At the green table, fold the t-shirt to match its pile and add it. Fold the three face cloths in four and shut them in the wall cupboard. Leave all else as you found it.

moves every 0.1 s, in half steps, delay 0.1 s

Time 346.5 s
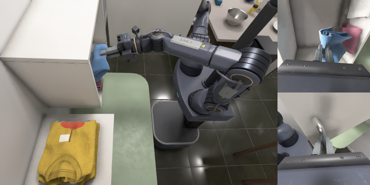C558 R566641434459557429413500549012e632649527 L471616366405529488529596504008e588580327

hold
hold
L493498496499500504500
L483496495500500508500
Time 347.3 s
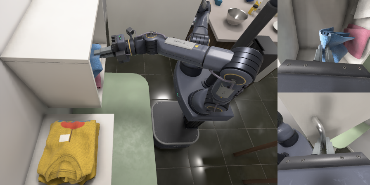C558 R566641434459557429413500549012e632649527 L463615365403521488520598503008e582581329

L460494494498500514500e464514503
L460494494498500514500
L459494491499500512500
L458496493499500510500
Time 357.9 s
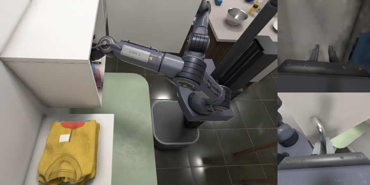C558 R566641434459557429413500549012e632649527 L425624362406533493533594503027e553600336

L537498499501500498500e523480483
L556498500501500496500
L569500504
L576500503501500496500
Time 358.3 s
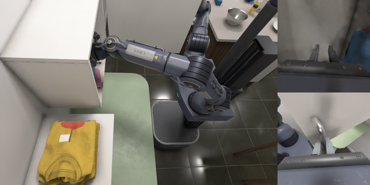C558 R566641434460557429413500549012e632649527 L434624362407535493535594503027e561593333

L576500501502500494500
L576500501
L576500501499500496500
L576500503499500496500
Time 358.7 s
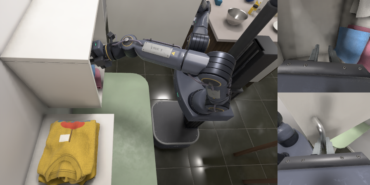C558 R566641434460557429413500549012e632649527 L450624363407537493537593503027e573585330

L576502503502500494500
L575506497502500492500
L576508493501500490503
L579510490501500488500
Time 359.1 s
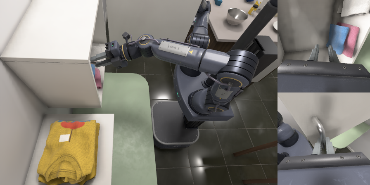C558 R566641434460557429413500549012e632649527 L467625363409542493542591504027e585581326

L580512488501500488500
L578512487501500488500
L579512483501500488500
L570516469501500488500
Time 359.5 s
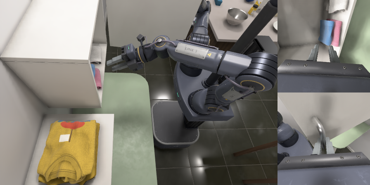C558 R566641434460557429413500549012e632649527 L484628361413550494549587504030e599579321

L558520453501500490500
L552522443500500492500
L549524438500500492500
L548524434500500492500
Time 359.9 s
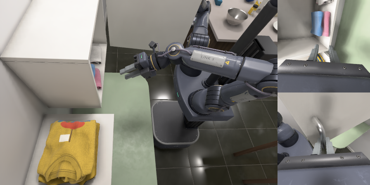C558 R566641434460557429413500549012e632649527 L496633351417555494555583504030e612579317

L549524432502500494503
L550524436502500494500
L550524435500500492500
L540522432500500494500
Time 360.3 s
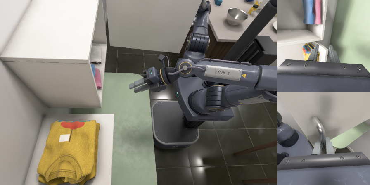C558 R566641434460557429413500549012e632649527 L507638337420559495559580505030e626580315

L531522429500500494500
L526522430
L525522428499500496500
L523522427500500494500
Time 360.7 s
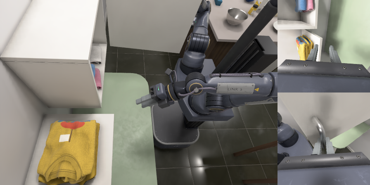C558 R566641434460557429413500549012e632649527 L514643321422562495562578505033e634582315

L523522429
L523522427501500496500
L524522430500500494500
L517516449499500496500
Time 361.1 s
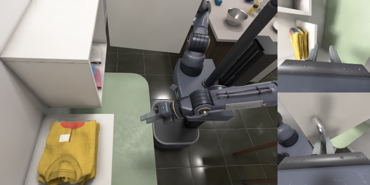C558 R566641434459557429413500549012e632649527 L518648306424565495565576505033e637585311

L511508468
L506502485
hold
hold
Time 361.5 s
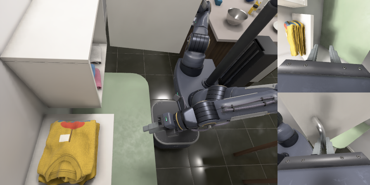C558 R566641434459557429413500549012e632649527 L520650300425566495566575505033e638586310

L500500500
R502498499
R503498490501502498500
R503498482501504498500
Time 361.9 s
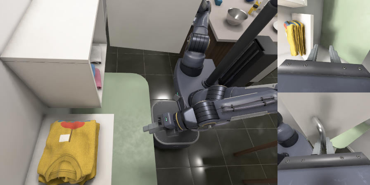C558 R566641433459557429413500550012e632648526 L520650300425566495566575505033e638585310

R503498474501506498500
R503498466501506498500
R501498457501506498500
R499498450501506498500e489434485
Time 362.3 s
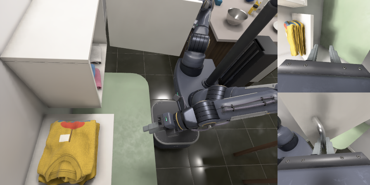C558 R566641426456558432416500554012e633639524 L520650300425566495566575505033e638585310

R497498441500508500500e487422478
R493498438500510500500e489414470
R491498438500508500500e492410461
R489498437500508500500e492408452
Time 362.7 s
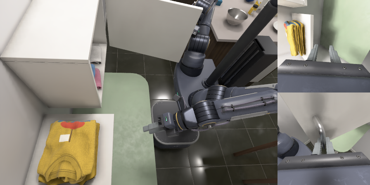C558 R564641413451558435420500560012e631620518 L520650300425566495566575505033e638586310

R487498439500510500500e489408446
R485498440500510500500
R482498442500508500500
R480498441500508500500
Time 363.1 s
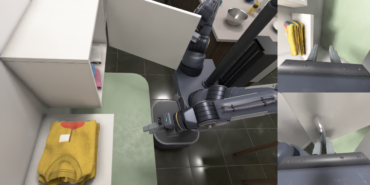C558 R561641400446558439425500567012e628600504 L520650300425566495566575505033e638585310

R478498441500508500500
R476498442500508500500
R474498442498508499500
R473498443498508499500
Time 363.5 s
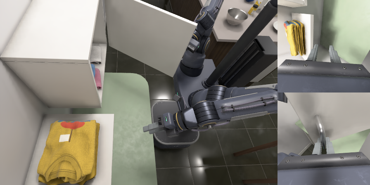C558 R555641387442558444430500572012e622586488 L520650300425566495566575505033e638585310

R471500445500510500500
R470500447500510500500
R468500448500508500500
R466500450500508500500
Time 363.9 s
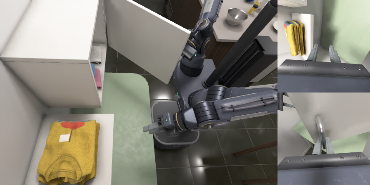C558 R548641375437558449437500577012e608579475 L520650300425566495566575505033e638585310

R463500451500508500500
R461500451500508500500
R462500455500508500500
R460500456500510500500
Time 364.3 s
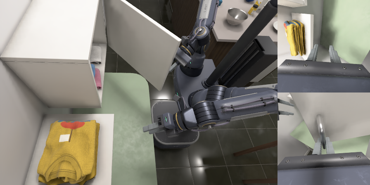C558 R539641365434558453442500582012e595577463 L520650300425566495566575505033e638585310

R457500458500510500500
R455502457500508500500
R454502461500508500500
R452502463500508500500
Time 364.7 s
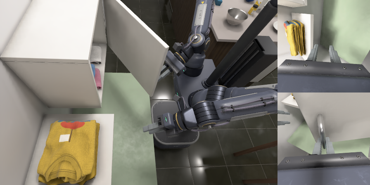C558 R528641356430558459449500586012e586577451 L520650300425566495566575505033e638585310

R449502464500510500500
R449502466500510500500
R450502468500508500500
R450502470500508500500
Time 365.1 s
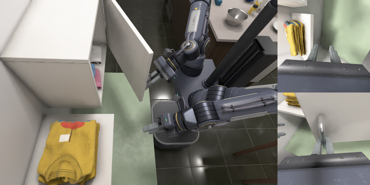C558 R517641348427558464456500590012e578580441 L520650300425566495566575505033e638585310

R445502471500508500500
R446502476500508500500
R446502478500508500500
R443502479500510500500
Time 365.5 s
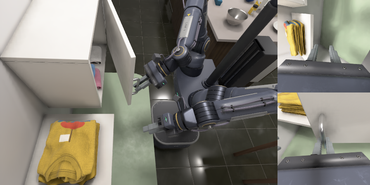C558 R504641343425558470463500593012e571584432 L520650300425566495566575505033e638585310

R445502482500508500500
R448504484500508500500
R452504487500508500500
R457504491500506500500
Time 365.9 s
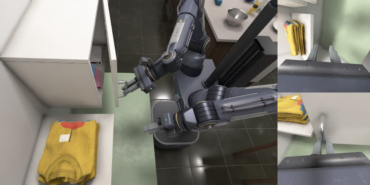C558 R492642339422558476470500595012e566589424 L520650300425566495566575505033e638585310

R461504492502504501500
R464504495502504501500
R472504497500504500500
R478504498501504498500
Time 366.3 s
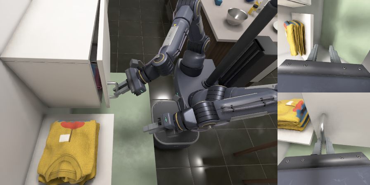C558 R484642337421558479474500597012e563593420 L520650300425566495566575505033e638585310

R484504500
R486504498502502499500
R494504500
R494504500
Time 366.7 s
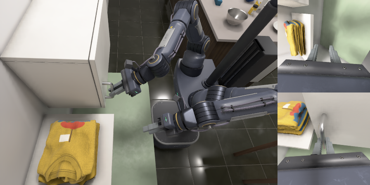C558 R481642337421558481476500597012e561595418 L520650300425566495566575505033e638586310

R494504500500500500500
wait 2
R492504500
R490506499
hold
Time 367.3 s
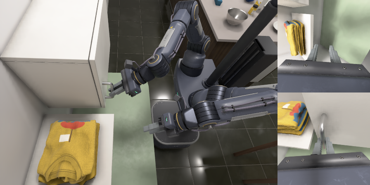C558 R481642337421558481476500597012e561595418 L521650300425566495566575505033e638585310

R487506501
R485506500
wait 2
R490508499
R496508501502500501510
hold
